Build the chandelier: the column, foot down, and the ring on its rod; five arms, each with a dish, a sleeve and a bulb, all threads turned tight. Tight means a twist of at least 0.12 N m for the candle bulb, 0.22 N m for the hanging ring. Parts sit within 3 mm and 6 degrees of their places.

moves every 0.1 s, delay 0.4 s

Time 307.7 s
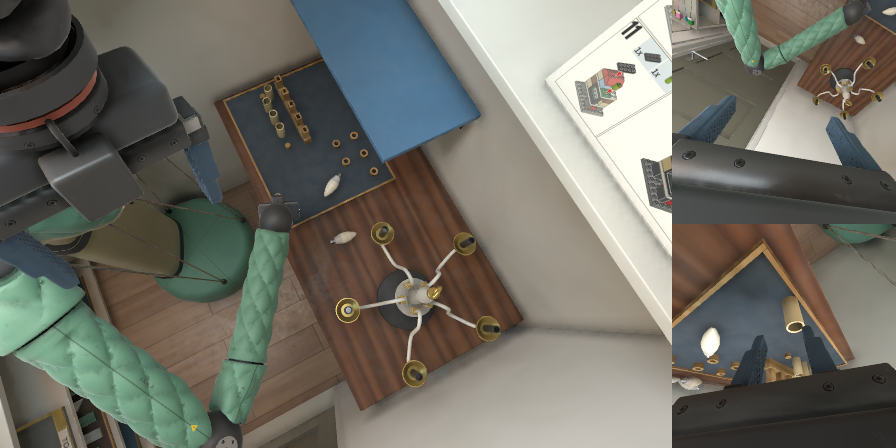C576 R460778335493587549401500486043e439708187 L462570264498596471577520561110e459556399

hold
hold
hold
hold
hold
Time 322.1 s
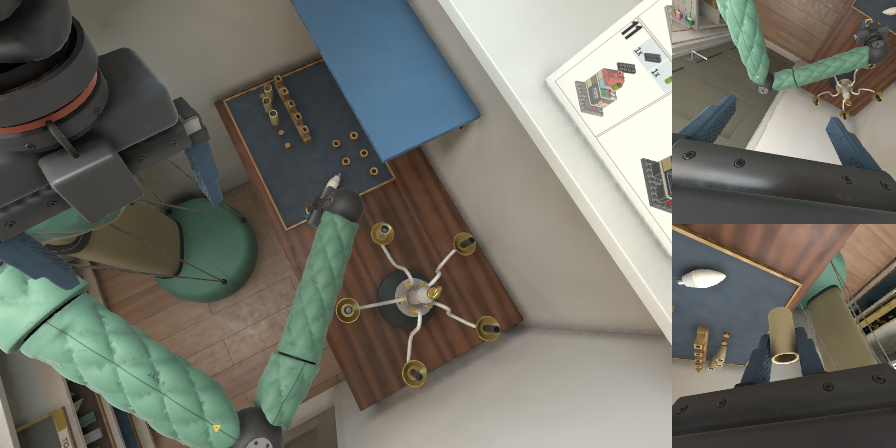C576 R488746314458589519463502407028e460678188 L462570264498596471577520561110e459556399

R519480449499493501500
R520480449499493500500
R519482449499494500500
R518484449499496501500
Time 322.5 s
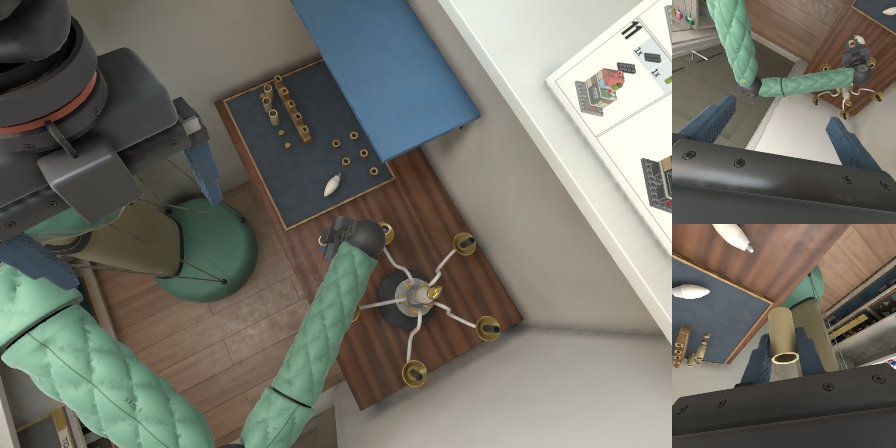C576 R498737287455588513478503403028e453668177 L462570264498596471577520561110e459556400

R514488455498498501500e492491491
R510493464e495492494
R506498475499499500500
R501500489
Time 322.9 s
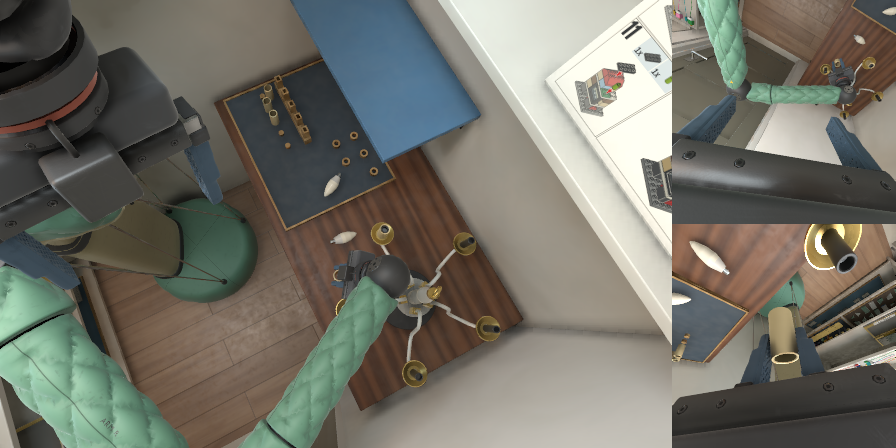C576 R506730266454588509486502401028e446662168 L463570264498596471577520561110e459556400

hold
hold
hold
R498509501
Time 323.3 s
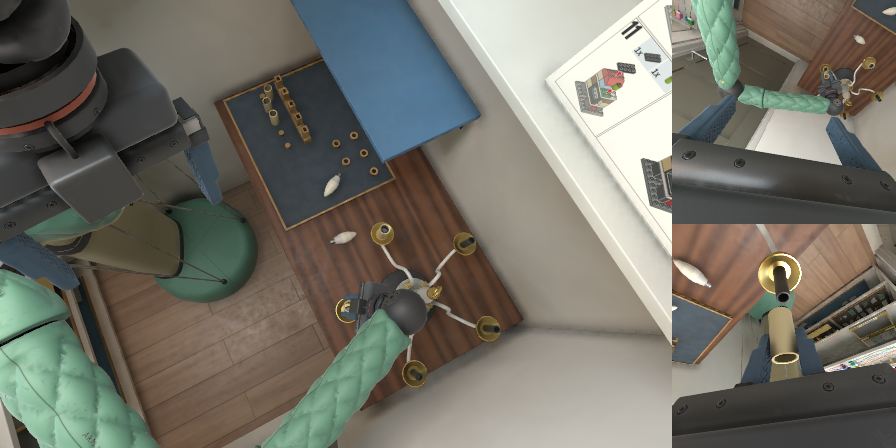C576 R510728252453588507487501401028e443659165 L462570264498596471577520561110e459556400

R498519500
R498521500
R499515501
R499508502
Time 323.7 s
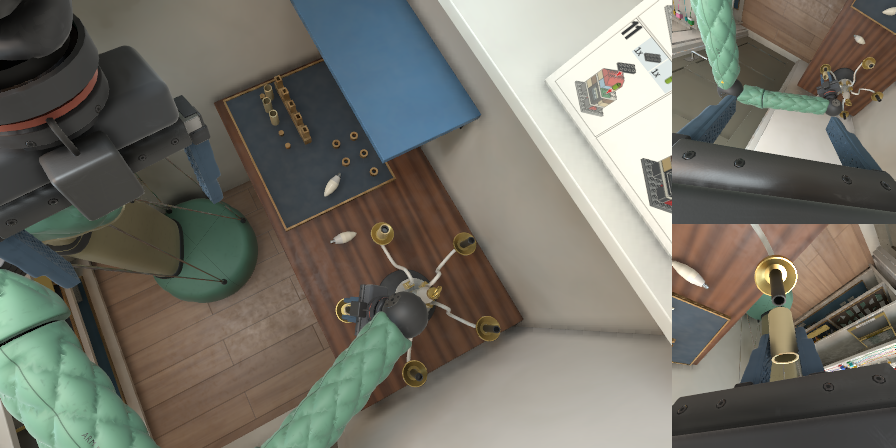C576 R511729252453588506487500401028e443660165 L463570264498596471577520561110e459556400

hold
hold
hold
hold
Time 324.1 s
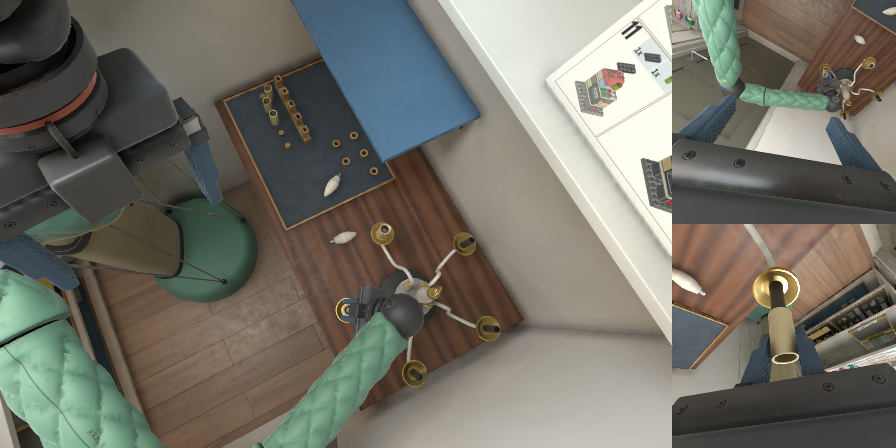C576 R510737251453588506487500401028e443663166 L463570264498596471577520561110e459556400

hold
R499506501
R499513501
R499519501
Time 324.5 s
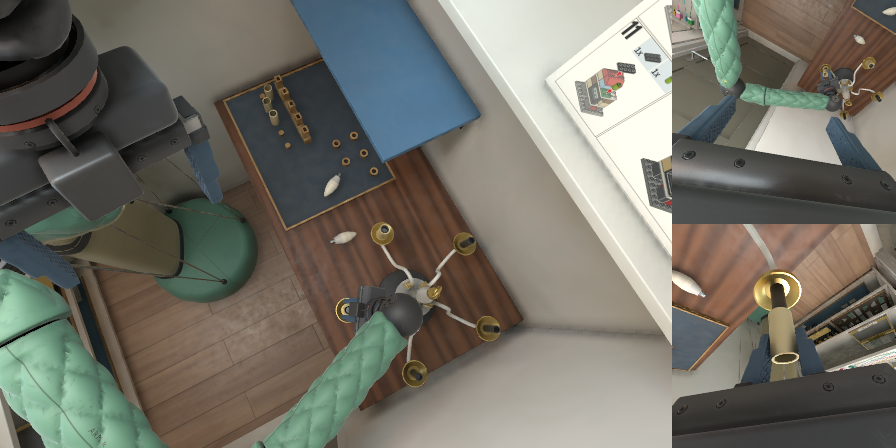C576 R510737252453588506487500401028e443662166 L462570264498596471577520561110e459556400

R499521501e507509508
R498518501
R499512500500500500515
R499506500
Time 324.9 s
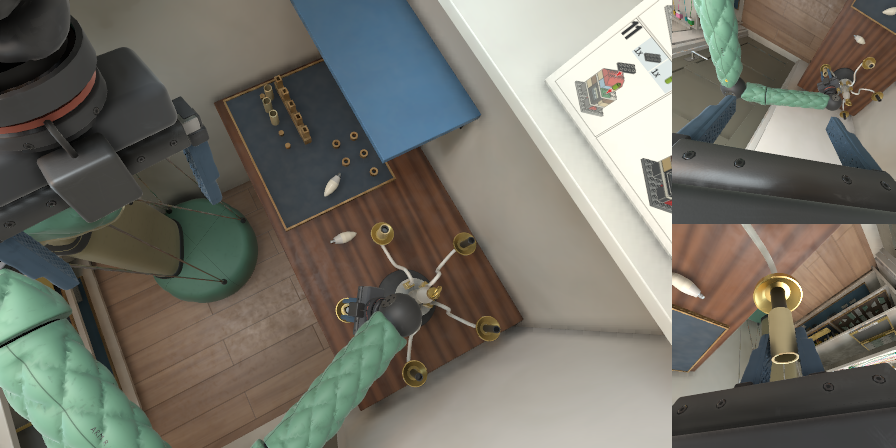C576 R510742252453588506487500401028e444665167 L462570264498596471577520561110e459556400

R499500501
hold
hold
hold
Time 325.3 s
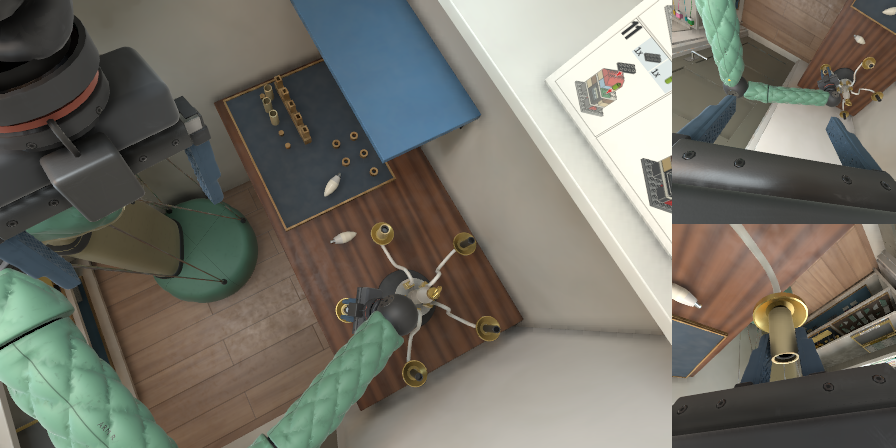C576 R510750252452588506487500401042e444667168 L463570264498596471577520561110e459556400

R502487501
R504476501
R505471505500501499500
R504472511
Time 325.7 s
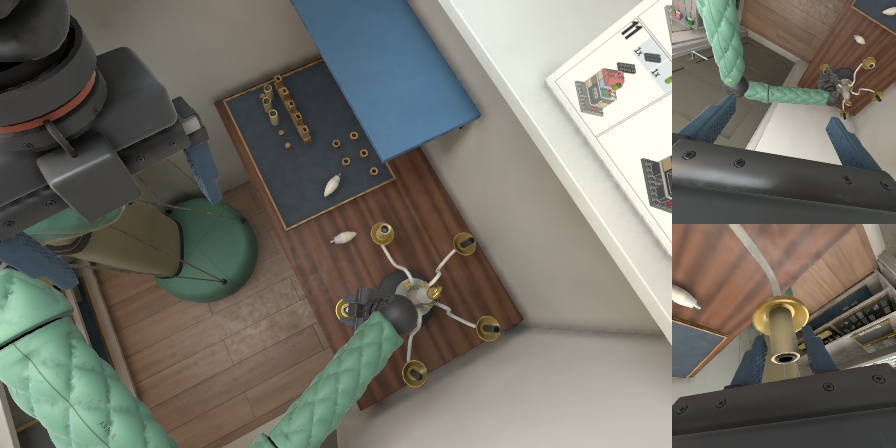C576 R511749252452588506487500401043e444667168 L462570264498596471577520561110e459556400

R499479523499502500500e514498511
R493490537499503499500e517504516
R487498550499503499500e519510520
R483503557499504499500e521512523
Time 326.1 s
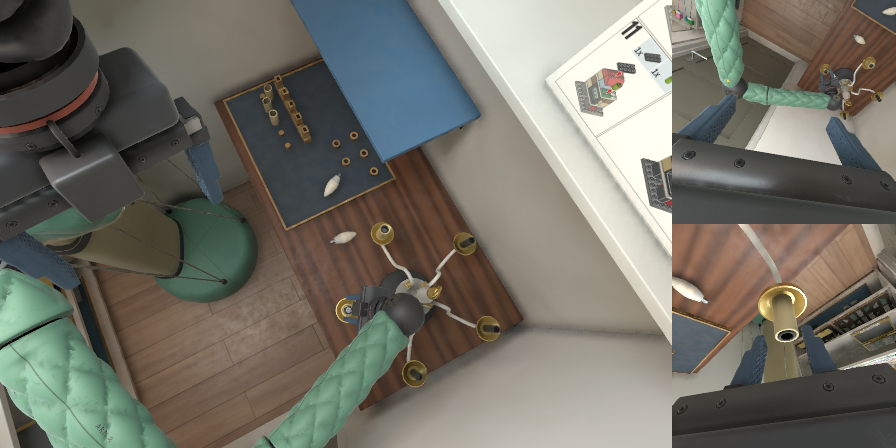C576 R513739254453588507486501401043e445664168 L462570264498596471577520561110e459556400

R481506558499505499500
R479507560500505498500
R478510558499505498500
R477511558499505498500e520518530
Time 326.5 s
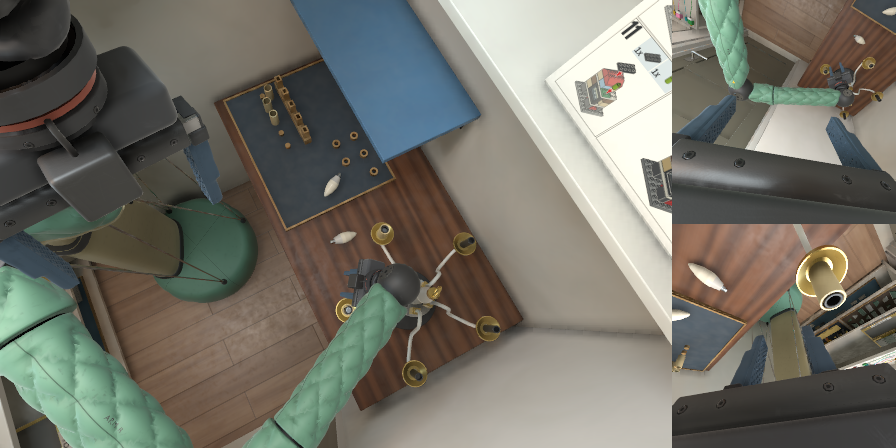C576 R509737273455589508481499402043e452666175 L463570264498596471577520561110e459556400

R478511556500505498500e519517531
R477512556500506498500e518519532
R476513557499506498500e517521534
R476513557499506498500e517521537
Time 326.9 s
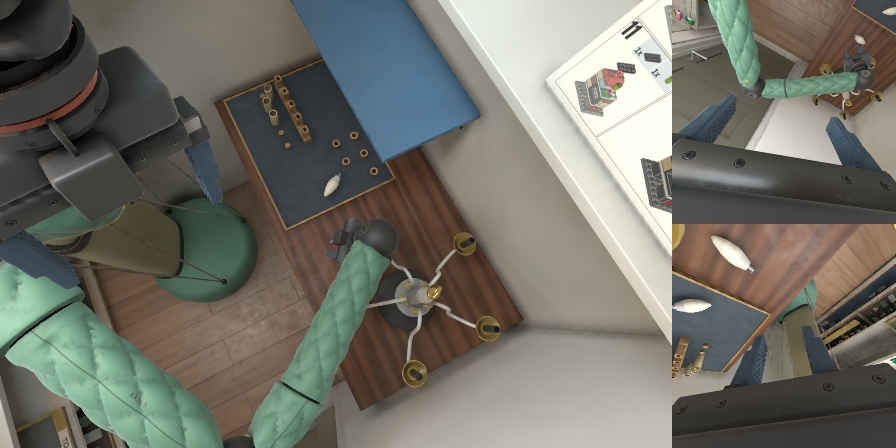C576 R499743302458590510473498404043e461673186 L462570264498596471577520561110e459556400

R476513556500506498500e515521538
R476514556500506498500e514522539
R476514555500506498500e513521541
R476514554500505498500
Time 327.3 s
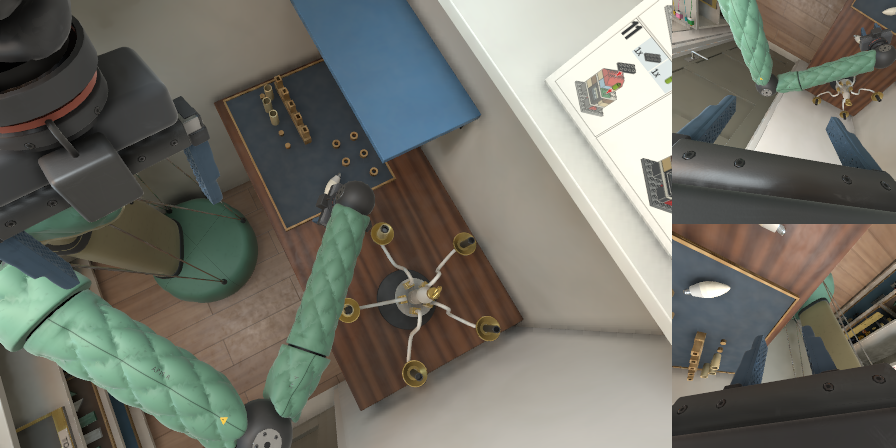C576 R489749327462591512464498407043e468681201 L463570264498596471577520561110e459556399

R476515555500505498500
R476516555500506499500
R475516556500506499500
R477515555500505498500
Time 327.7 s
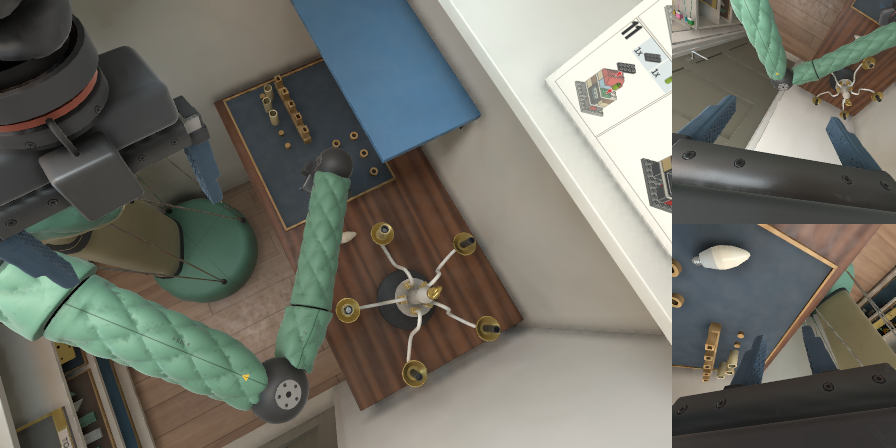C576 R480755349465592515458498409043e474690219 L462570264498596471577520561110e459556399

R477516554500505498500e503517549
R476516554500505498500
R476517555500505498500
R477518554500505499500
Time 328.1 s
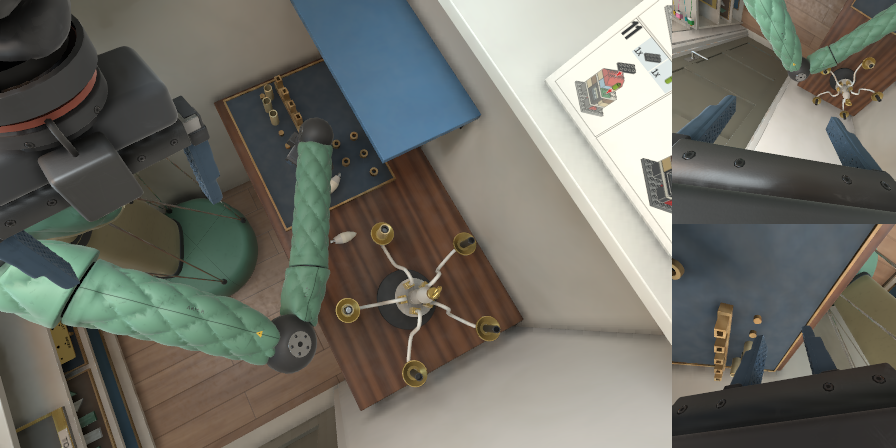C576 R469764376468593517449499414043e476700240 L462570264498596471577520561110e459556399

R477519552500504499500
R478519547500503498500
R481517536500502499500
R487513524
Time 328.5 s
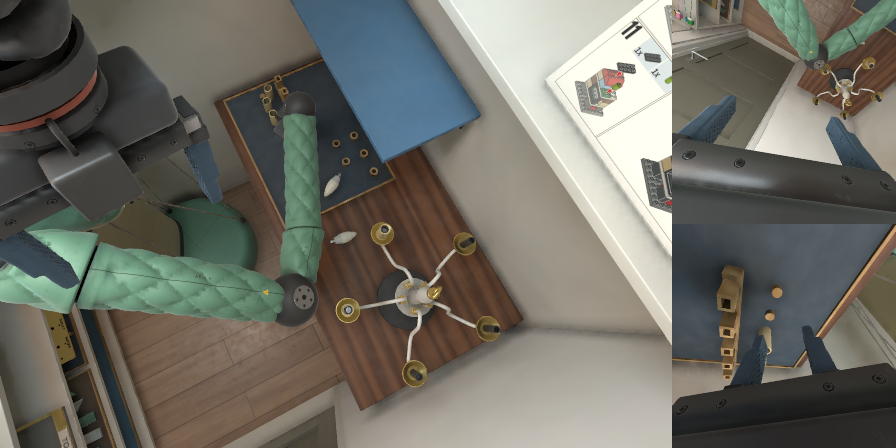C576 R459772400471594519443499418043e476708262 L462570264498596471577520561110e459556398

R493507511501501499500
R497501503
hold
R499498499500500500500
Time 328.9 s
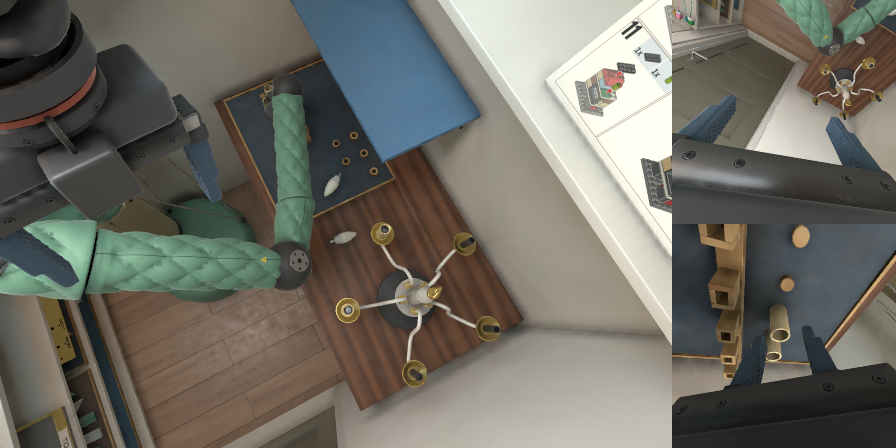C576 R452779414472594520441499419043e472714278 L462570264498596471577520561110e459556398

R499501500
R497510502
R494520505e495507507
R493525506e493508509
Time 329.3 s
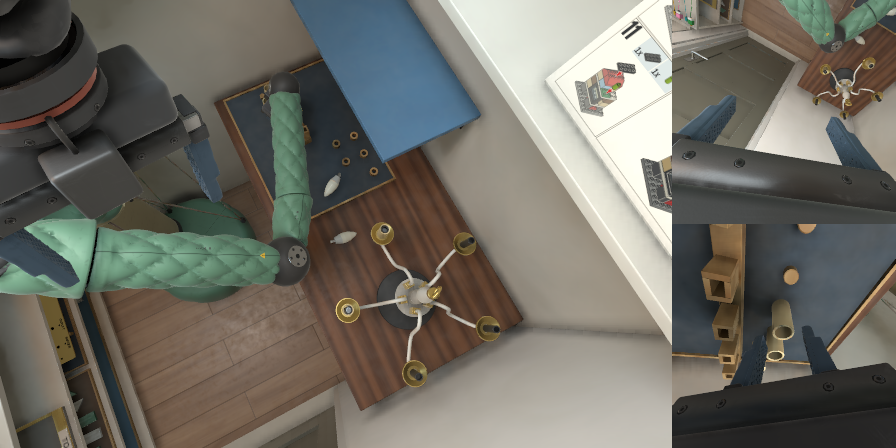C576 R452780414473594520441500420043e471715279 L462570264498596471577520561110e459556398

R493523506
R494514504
hold
hold
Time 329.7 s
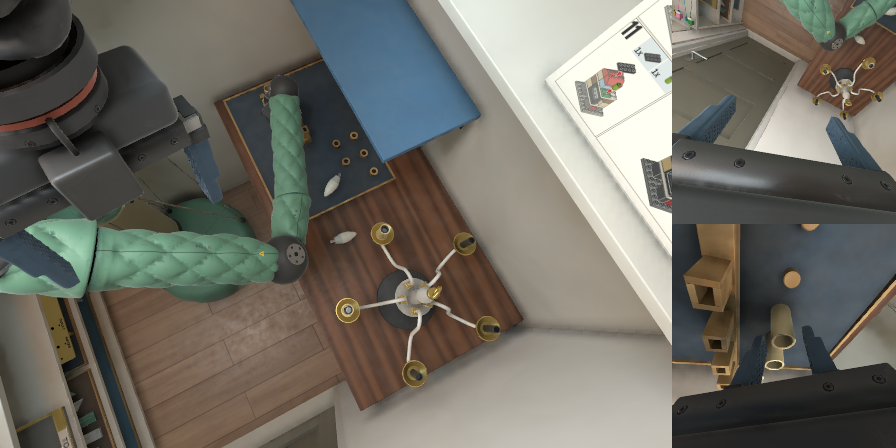C576 R450789416473594520441500420043e469717281 L462570264498596471577520561110e459556398

R500498499500500500480
hold
hold
hold
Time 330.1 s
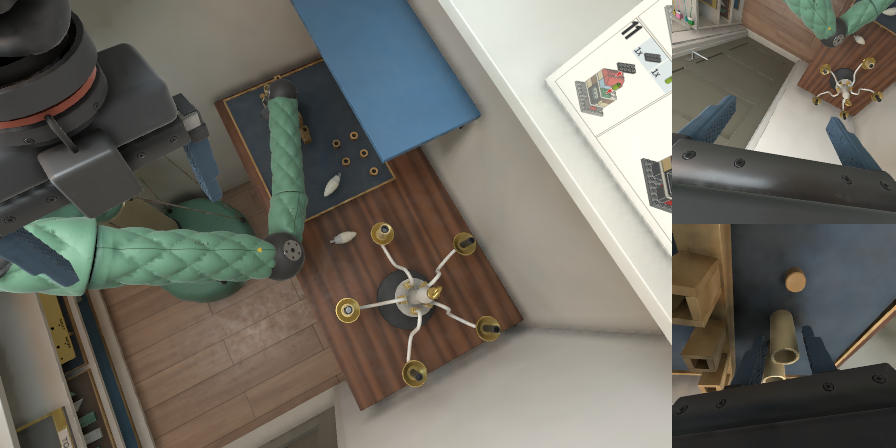C576 R449791417473594520441500420043e468719282 L462570264498596471577520561110e459556398

hold
hold
hold
hold
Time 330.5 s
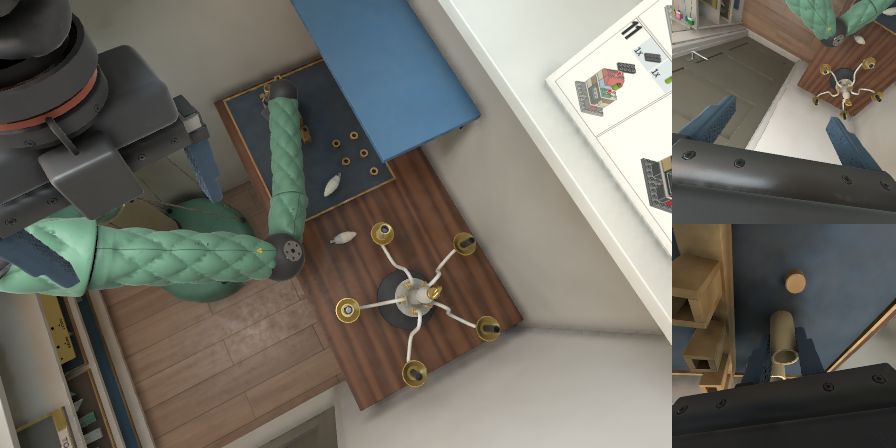C576 R450791417473594520441500420028e468719282 L462570264498596471577520561110e459556398

R499499499
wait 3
R499489499
R500479496
R505474486
R511472473
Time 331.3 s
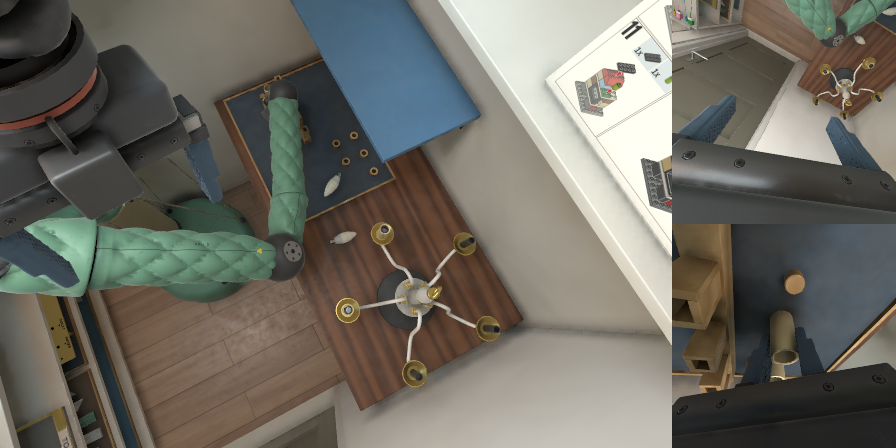C576 R450791416473594520441500420028e468719282 L462570264498596471577520561110e459556398

R517470463
R520467457500499500500
R520466454
R521467454e511477456
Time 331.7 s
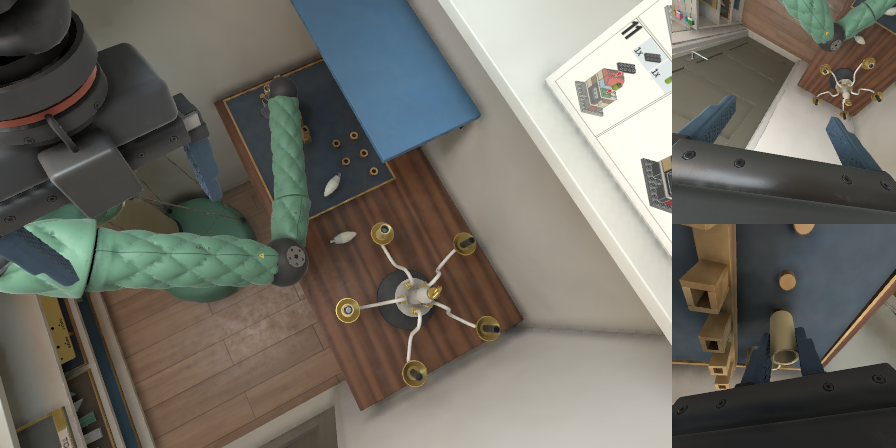C576 R453780408473594520440500420028e471715274 L462570264498596471577520561110e459556398

R522469455
R523469457499499500500
R523470457
R524471457499499500500
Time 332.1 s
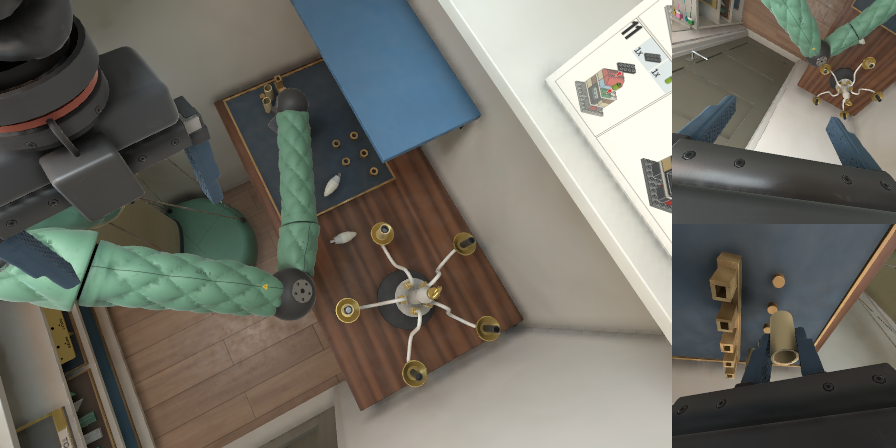C576 R463765387473594521441501419028e476705254 L463570264498596471577520561110e459556398

R526471455
R527472456500499501500
R527474457500498501500e497476464
R530474457
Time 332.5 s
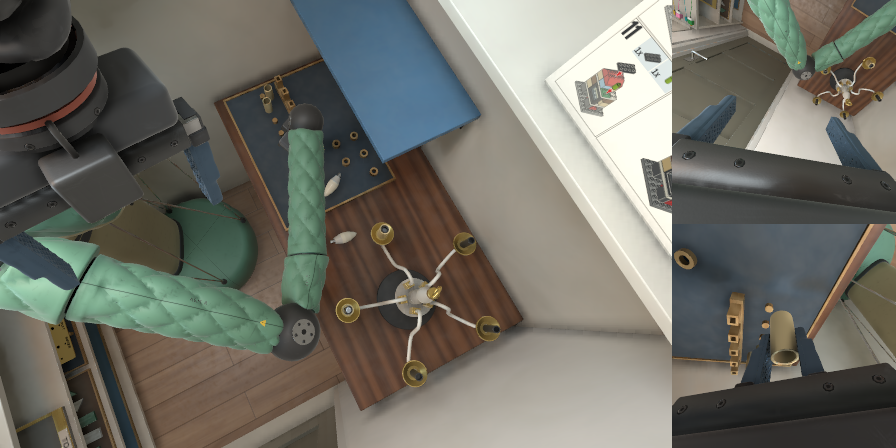C576 R474752368473594520442500418028e478696235 L462570264498596471577520561110e459556399

R532475459
R534477459499499499500
R537478460
R538480461499499500500
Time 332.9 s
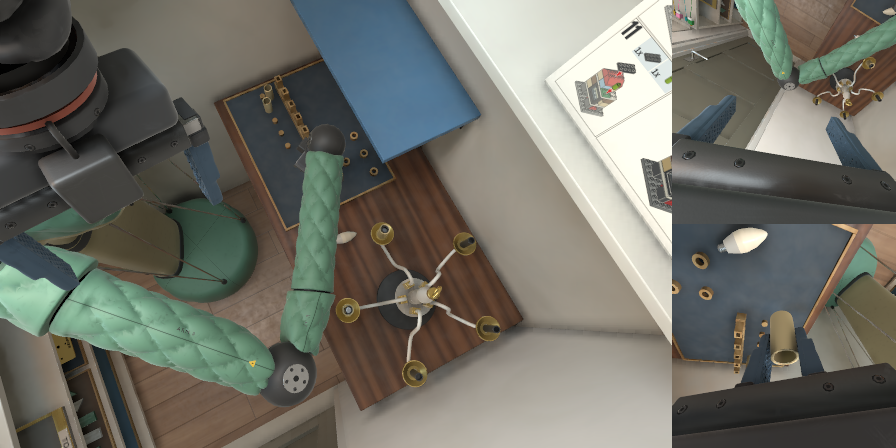C576 R487741348472594519444500417028e476685217 L463570264498596471577520561110e459556399

R542482462e497482483
R543485465499499500500
R546487468
R548490471
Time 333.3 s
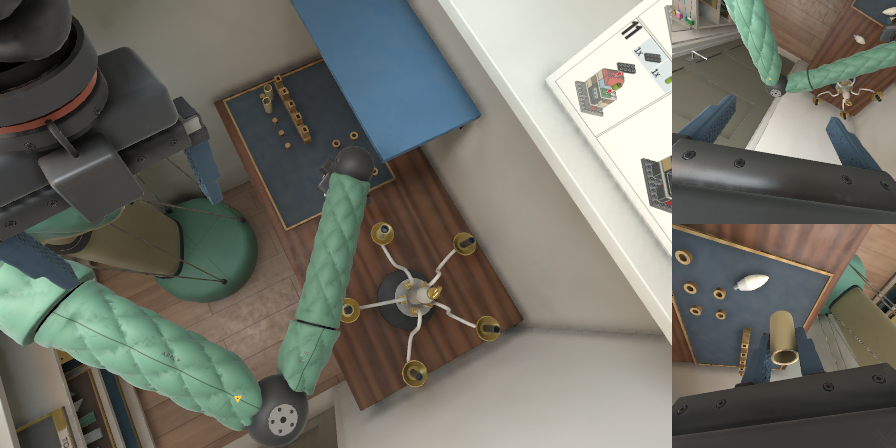C576 R504732330472594518445500417028e472676204 L462570264498596471577520561110e459556399

R550493474
R552494477499499499500e510493513
R554496480e514492519
R553499483499499499500e515496524
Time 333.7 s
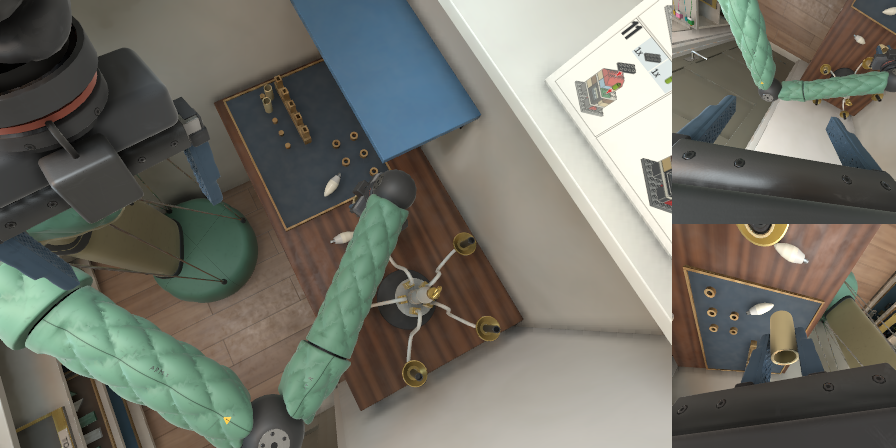C576 R523728317471594518446499416028e472670200 L463570264498596471577520561110e459556399

R555501485e518498531
R557501488e520498537
R556503490500499499500e522498543
R556503492
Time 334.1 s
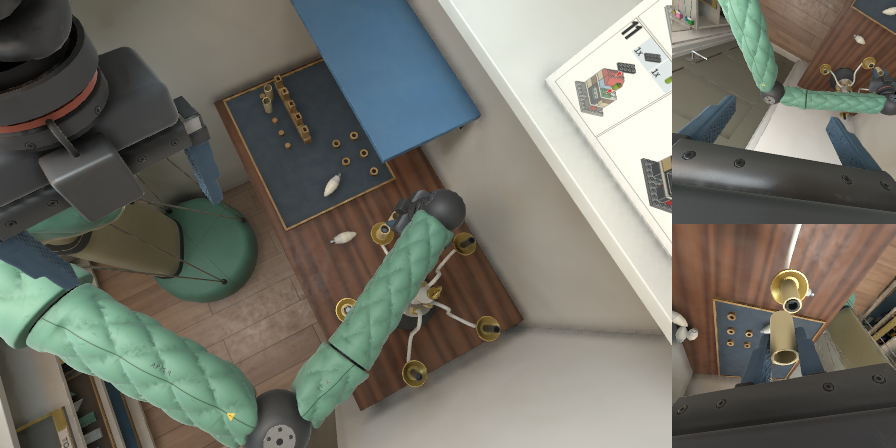C576 R550727306471594517447499415028e476667205 L463570264498596471577520561110e459556399

R554503495499500499500
R550505498
R540505501
R524504502
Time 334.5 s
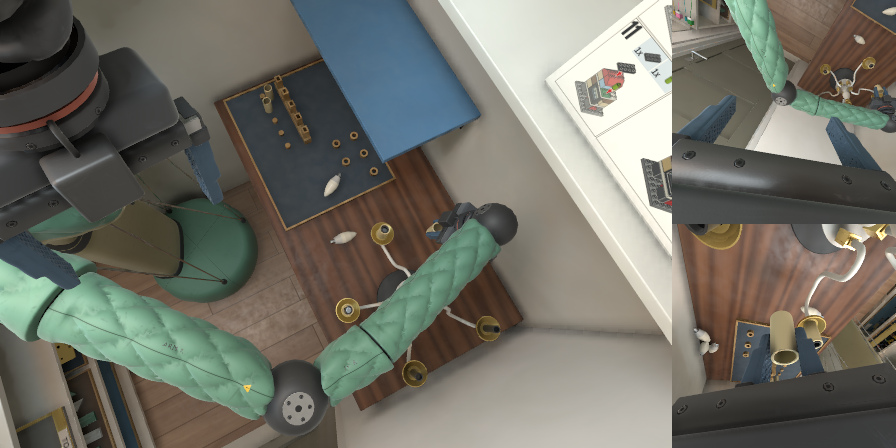C576 R573728301470594517448499415028e484665220 L463570264498596471577520561110e458556399

R511501502
hold
hold
hold
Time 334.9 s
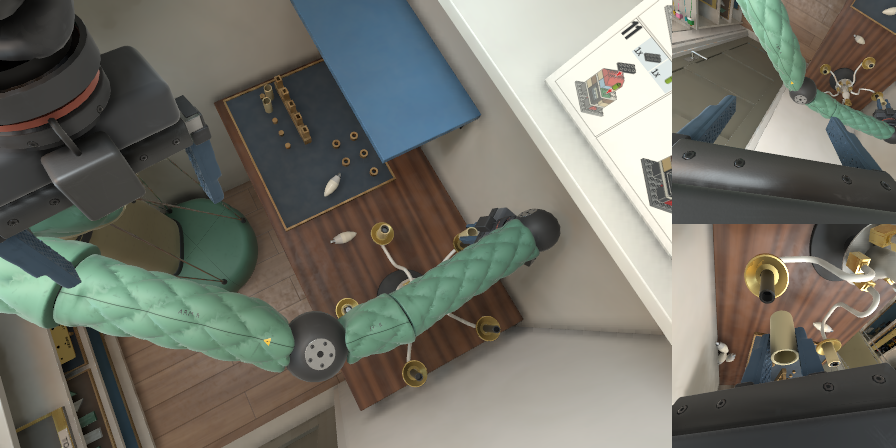C576 R592731300471594517448499415028e491664238 L463570264498596471577520561110e458555399

R504505499
R510511497
R507514498
R501513500
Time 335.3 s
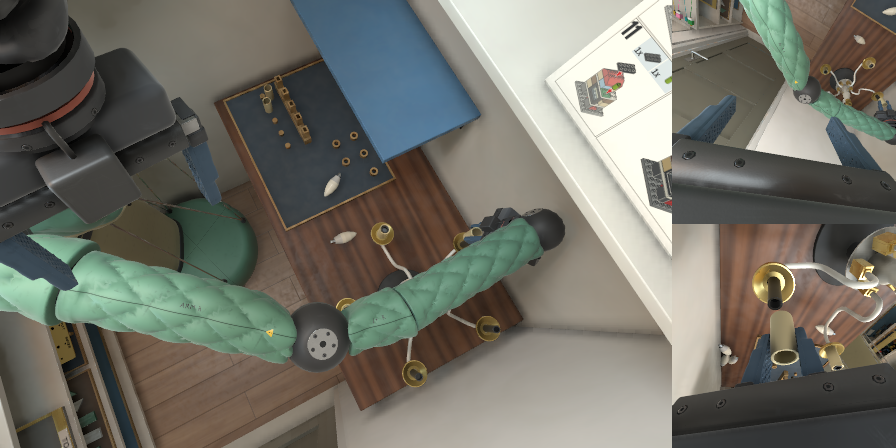C576 R592731300471594516448499415028e491664239 L462570263498596471577520561110e458555399

R497507500
hold
hold
hold
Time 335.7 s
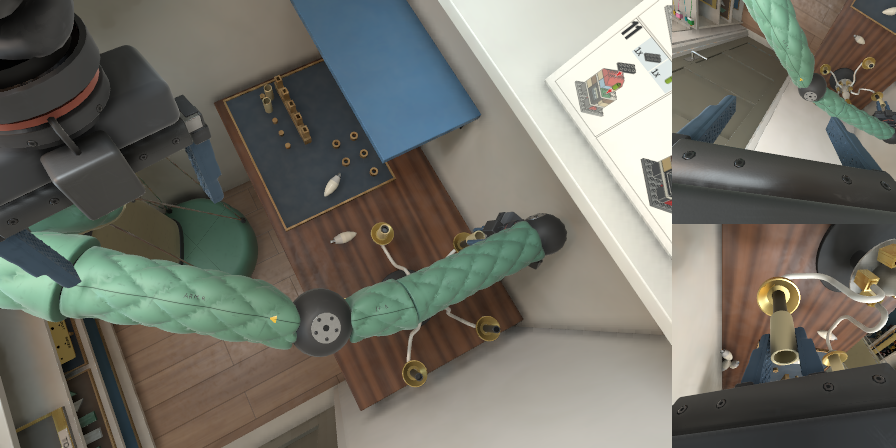C576 R596737299471594516448498415028e492666246 L463570264498596471577520561110e458555399

R498498502
hold
hold
R498505501
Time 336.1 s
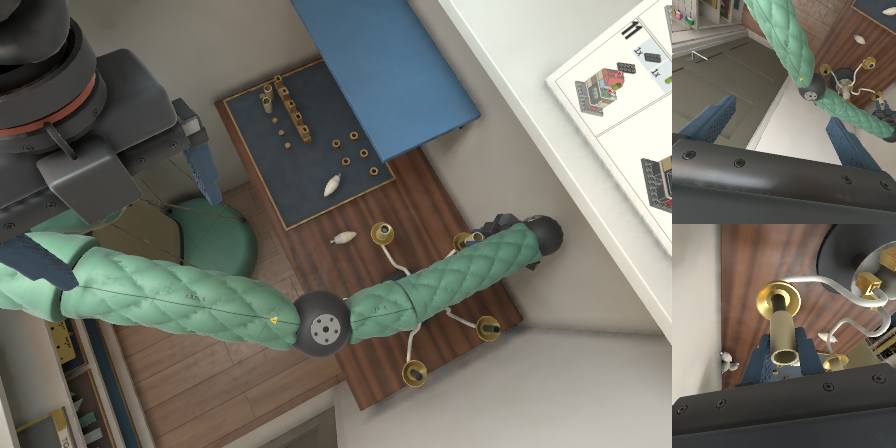C576 R595738298471594517448499415028e492666245 L462570263498596471577520561110e458555399

R497512500
R496518500e505506533
R496521499
R497516500
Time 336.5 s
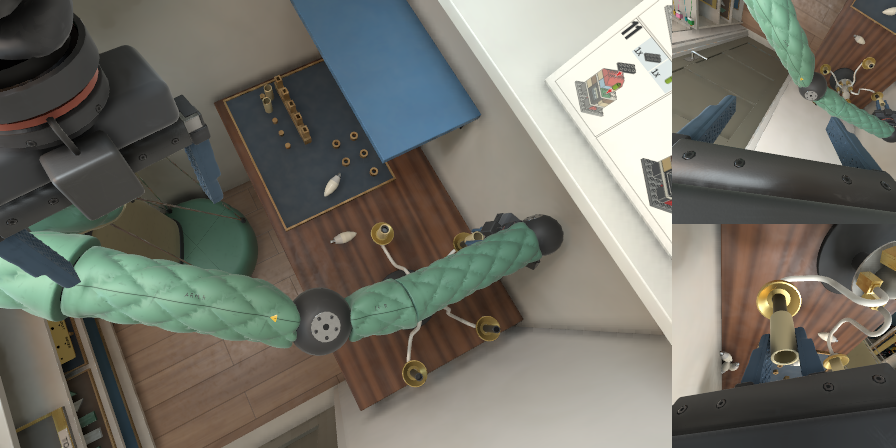C576 R595739299471594516448499415028e492666247 L463570264498596471577520561110e458555399

R497512501499499500516
R497506501
R496500501500500500500
hold
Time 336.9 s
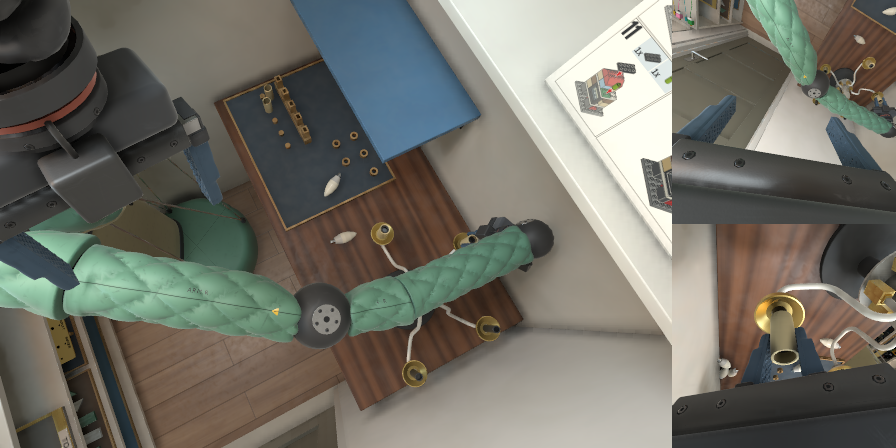C576 R595749298471594516448499415028e492669249 L463570264498596471577520561110e458555399

R497497500
hold
hold
hold
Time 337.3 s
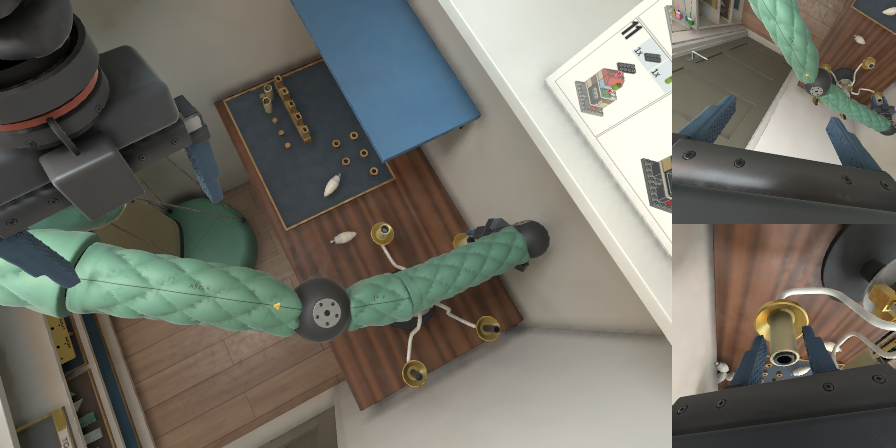C576 R595750298471594516448498415044e491670251 L462570264498596471577520561110e458555399

R499487500
R500476499
R497471499500501500500
R491474501499502500500
R480479504499503500500
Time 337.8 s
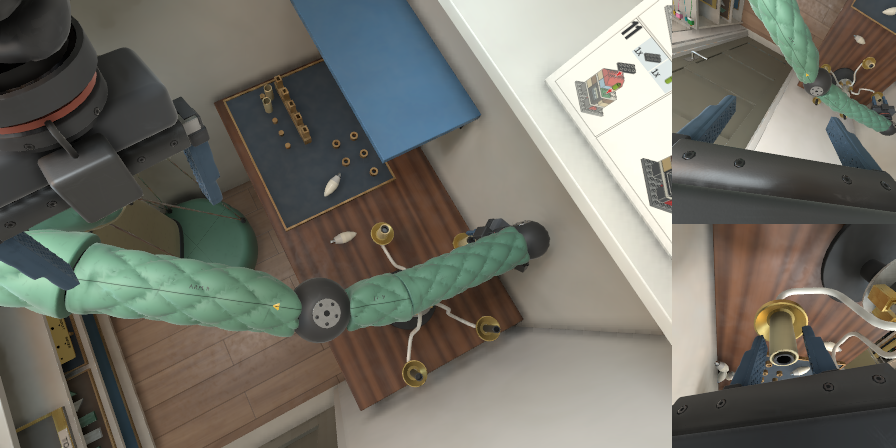C576 R595750298470594516448498415044e492669251 L463570264498596471577520561110e458555399

R466484508499505501500e494502475
R453488512498506501500e490503466
R446489516498507501500e488506467
R443492519500509501500e486510469
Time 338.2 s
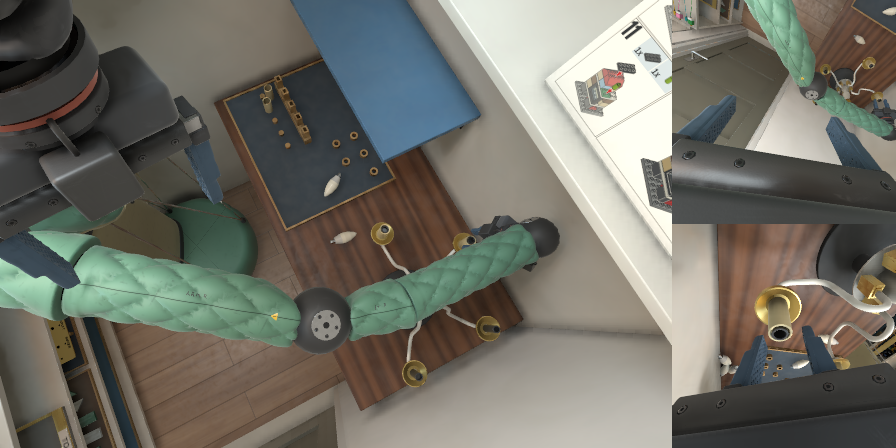C576 R594739298471594516446497416044e490666241 L462570264498596471577520561110e458555399

R443496521501509500500e485512472
R443500523501510499500e485512475
R444502524502510499500e487512480
R445505526502511499500
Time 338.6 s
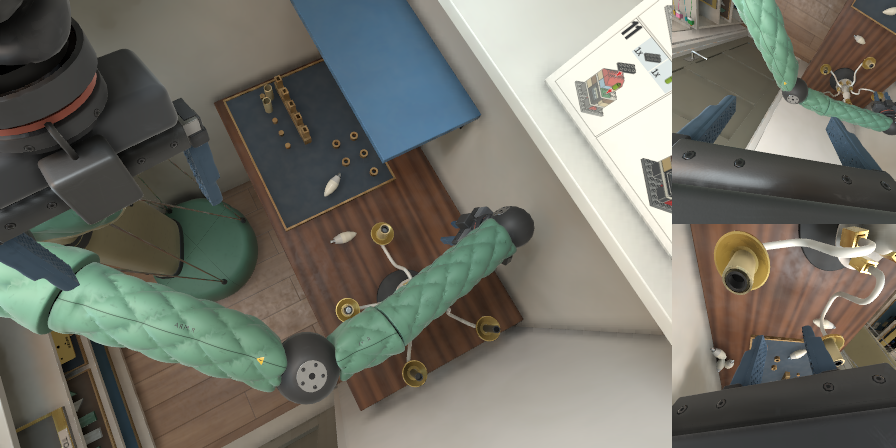C576 R573734303472595516438495421044e483667220 L462570264498596471577520561110e458555399

R445508527503512499500
R447510529503511499500
R449512530503511499500
R450514532504512499500e491518497
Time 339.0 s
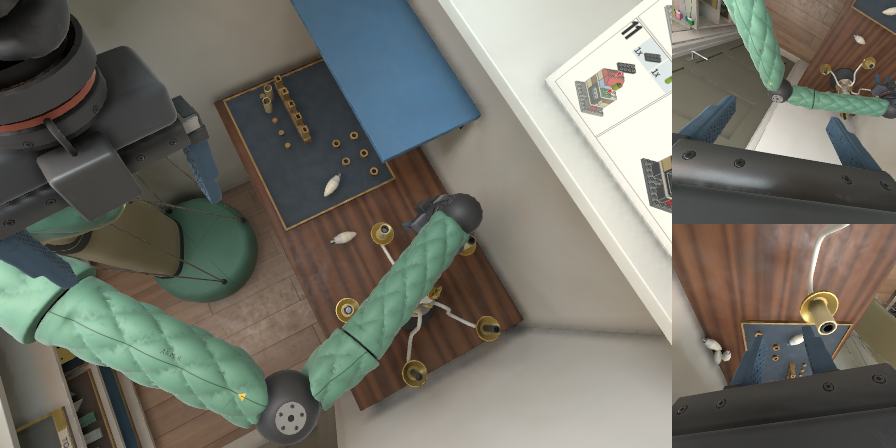C576 R546735315478595522425498434044e476671206 L462570264498596471577520561110e458556399

R452515533504512499500e492519500
R453517535504512499500e493522505
R455518537504512499500e494524508
R457518537505511499500e495525512
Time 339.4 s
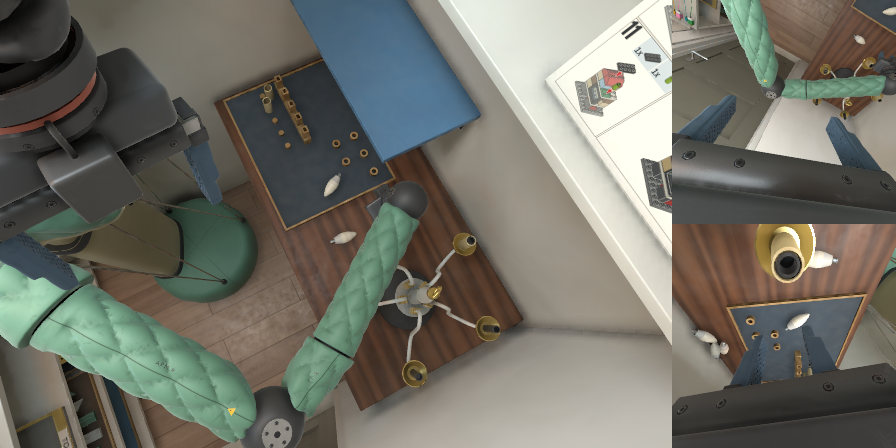C576 R526740326484594529416503446044e470678201 L462570264498596471577520561110e459556399

R457519538505511500500
R460519539504511500500
R461519540504511500500
R461519543504510500500
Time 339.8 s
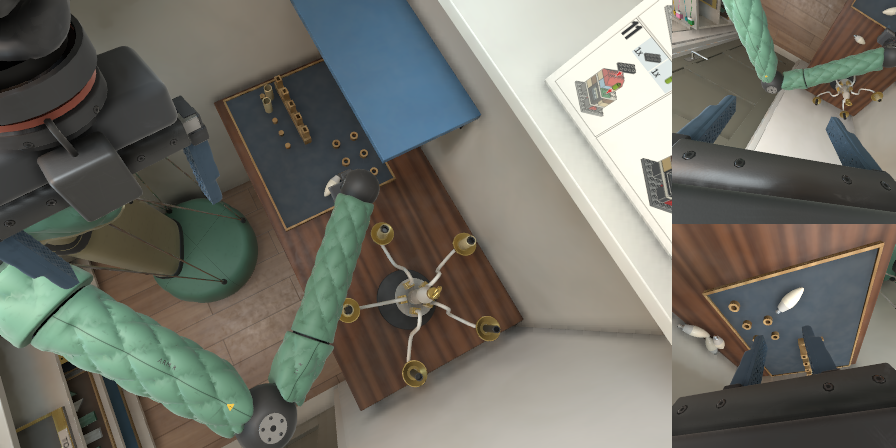C576 R504749343493592538407508465044e467688204 L462570264498596471577520561110e459556399

R462519543504510500500
R463519545504510501500
R464518545504510501500
R466517545503509501500
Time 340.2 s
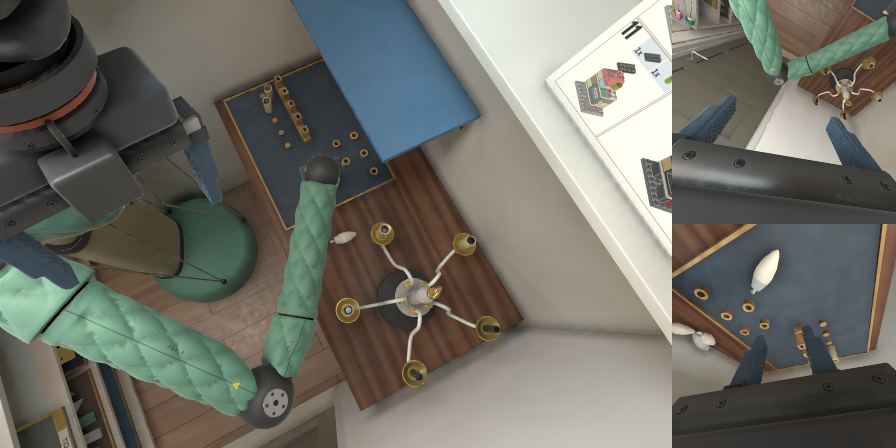C576 R487758361500590544402509481044e465702214 L462570264498596471577520561110e459556399

R465517546502508502500
R466515546501507503500e492527543
R466515548501506503500e492525546
R466514549501506503500
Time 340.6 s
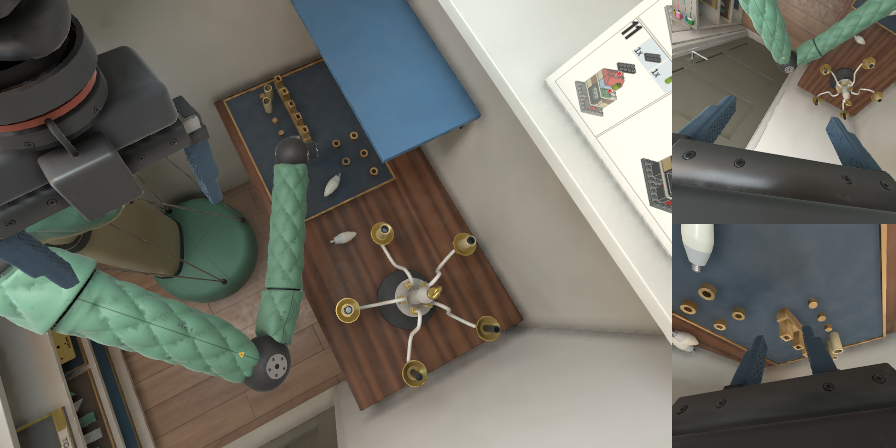C576 R472767381505587549400508496044e460718229 L462570264498596471577520561110e459556399

R468511547500506503500
R469510546500504503500
R472510544500502501500
R478508535500501500500
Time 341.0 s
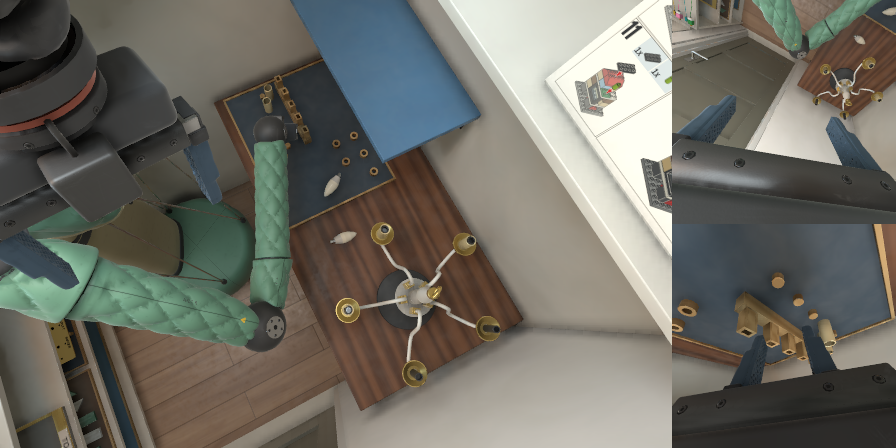C576 R459773399506587550400503505044e455731250 L462570264498596471577520561110e459556399

R485506524
R492503512
hold
hold
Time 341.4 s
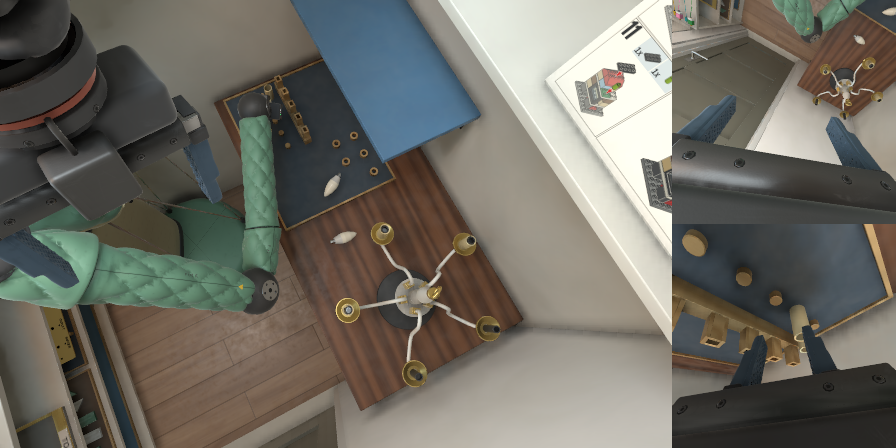C576 R446779420506587549401500511044e449738268 L462570264498596471577520561110e459556398

hold
R500505503
R500512508
R500517511e498501510
